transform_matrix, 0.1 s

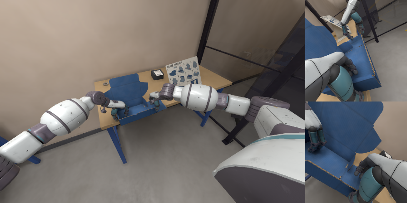R 675 -311 61, 6 0 -100, 100 2 6, 56, tips 21 20 153, 30 96 155, 6 96 154. L 718 -49 24, -1 2 -100, -25 97 3, 60, tips 22 -17 153, 30 -95 154, 6 -99 154. Base. Head -25 42. Camera 114 -34 664, 68 -31 -66, -42 -91 0
right matrix: -0.017 0.998 0.057 0.675 1.000 0.017 0.001 -0.311 0.000 0.057 -0.998 0.061; gripper: 0.056; thumb: 0.021 0.020 0.153; index: 0.030 0.096 0.155; middle: 0.006 0.096 0.154
left matrix: -0.968 -0.252 -0.010 0.718 -0.253 0.967 0.024 -0.049 0.003 0.026 -1.000 0.024; gripper: 0.060; thumb: 0.022 -0.017 0.153; index: 0.030 -0.095 0.154; middle: 0.006 -0.099 0.154
base: 0.000 0.000 0.000
head: -0.436 0.732

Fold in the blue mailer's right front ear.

right matrix: -0.018 0.998 0.059 0.711 1.000 0.018 -0.001 -0.301 -0.002 0.059 -0.998 0.059; gripper: 0.060; thumb: 0.021 0.017 0.153; index: 0.030 0.099 0.155; middle: 0.006 0.099 0.154
left matrix: -0.966 -0.258 -0.015 0.721 -0.258 0.963 0.074 -0.048 -0.004 0.075 -0.997 0.004; gripper: 0.073; thumb: 0.021 -0.017 0.153; index: 0.027 -0.116 0.154; middle: 0.007 -0.105 0.156
